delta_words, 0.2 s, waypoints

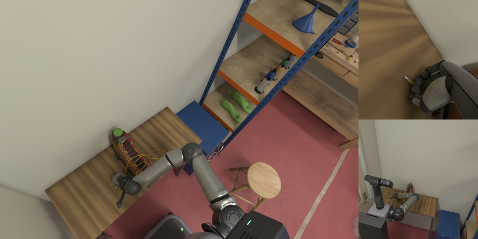R -138 1046 221, 0 100 0, -79 0 61, 0, tips 15 33 90, 16 45 91, 5 36 56, -8 34 50. Base. Camera 1043, 14 84 52, 99 -17 0

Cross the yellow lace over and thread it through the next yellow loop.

R up 58 tipaway 0 open 1t501503499i500496498m500501499r500501498 B500500500
